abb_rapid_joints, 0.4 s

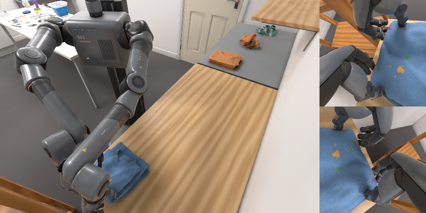R joints 94 9 -107 52 101 -56 58, 646 84 80, -39 -3 -92, 92 6 -39, 26, tips 17 27 123, 26 69 125, 6 70 124, -14 66 121. L joints 67 20 -37 33 62 -79 -47, 710 198 82, -17 34 -92, -42 82 38, 40, tips 17 -19 124, 26 -75 125, 6 -75 124, -15 -75 121. Torso joints 673. Camera 819 432 733, -67 -12 -73, -15 99 -3
T_ROB_R: MoveAbsJ [93.7,8.5,-107.3,51.6,100.6,-55.8,58.0], vmax, fine, tool0;
T_ROB_R: g_MoveTo 26.0;
T_ROB_R: Set_thumb [17.4,27.3,122.9];
T_ROB_R: Set_index [25.6,69.4,124.7];
T_ROB_R: Set_middle [5.6,70.1,124.3];
T_ROB_R: Set_ring [-14.3,65.7,121.0];
T_ROB_L: MoveAbsJ [66.6,20.2,-36.7,33.3,61.5,-78.8,-47.2], vmax, fine, tool0;
T_ROB_L: g_MoveTo 40.1;
T_ROB_L: Set_thumb [16.9,-18.5,123.6];
T_ROB_L: Set_index [26.1,-75.2,124.8];
T_ROB_L: Set_middle [5.6,-75.0,124.4];
T_ROB_L: Set_ring [-15.1,-75.1,120.9];
Set_torso [673.2];

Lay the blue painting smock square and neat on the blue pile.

T_ROB_R: MoveAbsJ [93.4,8.2,-107.1,50.7,100.6,-55.9,57.5], vmax, fine, tool0;
T_ROB_R: g_MoveTo 25.9;
T_ROB_R: Set_thumb [17.4,27.1,123.0];
T_ROB_R: Set_index [25.5,69.0,124.7];
T_ROB_R: Set_middle [5.6,70.0,124.4];
T_ROB_R: Set_ring [-14.4,64.9,121.0];
T_ROB_L: MoveAbsJ [67.3,19.8,-36.8,31.9,61.8,-78.5,-47.7], vmax, fine, tool0;
T_ROB_L: g_MoveTo 39.8;
T_ROB_L: Set_thumb [16.7,-18.3,123.7];
T_ROB_L: Set_middle [5.6,-75.6,124.4];
T_ROB_L: Set_ring [-15.5,-75.2,120.5];
